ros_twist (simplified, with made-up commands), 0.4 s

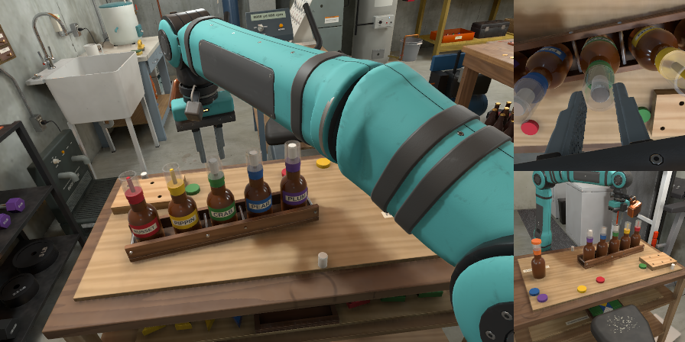R 504 408 222, 1 0 -100, -41 91 0, 27. Camera -32 201 553, 81 18 -56, 15 -98 -8

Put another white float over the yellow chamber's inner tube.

twist: {linear: {x: -0.006, y: -0.010, z: 0.051}, angular: {x: 0.00, y: 0.00, z: -0.02}}
gripper: {position: 0.027}
